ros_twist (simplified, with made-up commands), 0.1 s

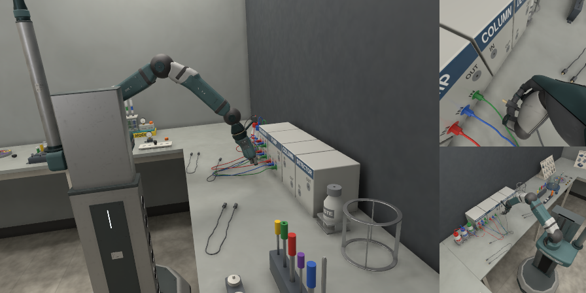R -35 -646 102, 54 -37 -76, -82 -2 -57, 1, tips 19 35 105, 19 58 107, 7 45 62. Base. Camera -1308 -333 588, 95 -12 -30, -15 -99 -8

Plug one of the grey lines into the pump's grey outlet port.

twist: {linear: {x: -0.052, y: -0.121, z: -0.016}, angular: {x: 0.09, y: -0.07, z: -0.26}}
gripper: {position: 0.000}
thumb: {thumb_x: 0.000, thumb_y: 0.000, thumb_z: 0.000}
index: {index_x: 0.000, index_y: 0.000, index_z: 0.000}
middle: {middle_x: 0.000, middle_y: 0.000, middle_z: 0.000}
cmd_vel: {linear: {x: 0.000, y: 0.000}, angular: {z: 0.00}}
